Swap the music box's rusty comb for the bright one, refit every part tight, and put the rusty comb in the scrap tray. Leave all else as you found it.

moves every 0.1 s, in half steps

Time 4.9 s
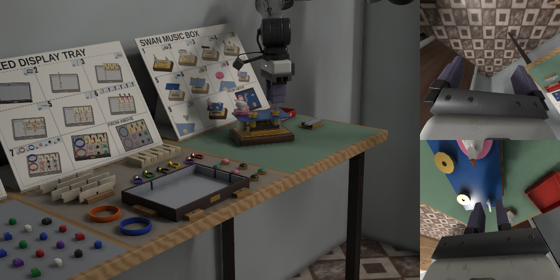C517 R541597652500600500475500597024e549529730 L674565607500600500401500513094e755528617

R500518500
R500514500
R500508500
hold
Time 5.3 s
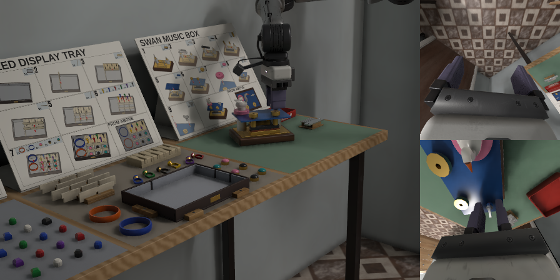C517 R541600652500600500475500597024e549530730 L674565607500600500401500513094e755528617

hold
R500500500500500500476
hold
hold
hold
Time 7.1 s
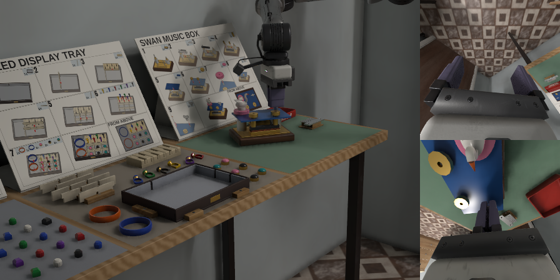C517 R541599652500600500474500597003e549530730 L674565607500600500401500513094e755528617

hold
R500486500
R502472500
R510462498
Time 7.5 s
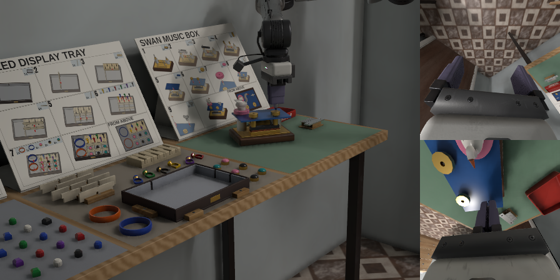C517 R541596652500600500475500597003e549529730 L674565607500600500401500513094e755528617

R522460497
R540482494
R553514491
R555548490
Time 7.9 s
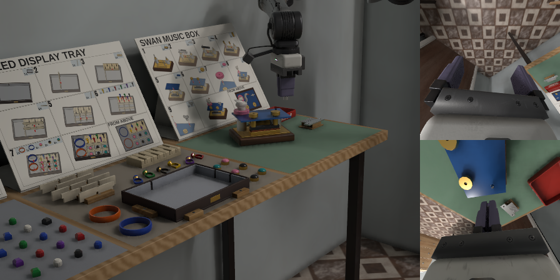C517 R549593650500600500475500597003e549529730 L674565607500600500401500513094e755528617

R548572494
R534578497
R520572498
R508556498
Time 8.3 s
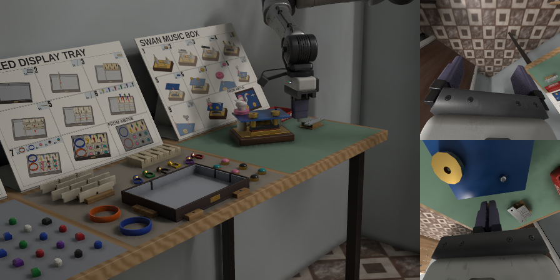C517 R557609649500600500475500597003e550536726 L674565607500600500401500513094e755528617

R502536500
R500516500
hold
R500500500
hold
R500502500
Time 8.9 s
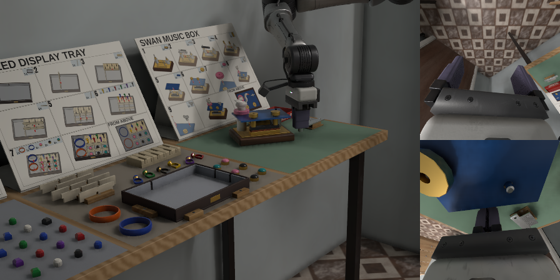C517 R557614649500600500475500597003e550538725 L674565607500600500401500513094e755528617

R500508500
R500516500
R500516500
R500512500500500500521
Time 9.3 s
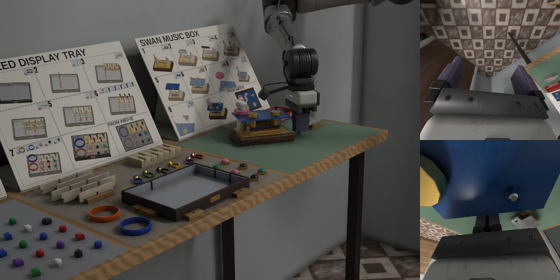C517 R557617649500600500475500597003e550540725 L674565607500600500401500513094e755528617

hold
hold
hold
hold
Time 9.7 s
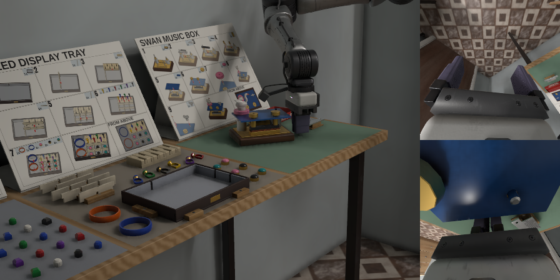C517 R557617649500600500475500597012e550540725 L674565607500600500401500513094e755528617

hold
hold
hold
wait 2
R500486500
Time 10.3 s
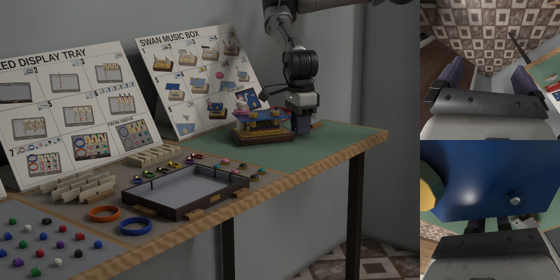C517 R557617649500600500475500597024e550540725 L674565607500600500401500513094e755528617

R500468500500500500514
R498444500
R492426500
R471418496
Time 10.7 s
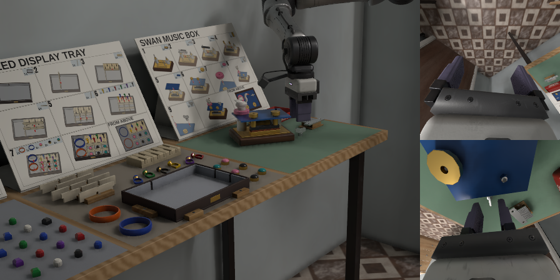C517 R556606649500600500475500597036e550535727 L674565607500600500401500513094e755528617

R450422494
R431432492
R418446491
R408458493
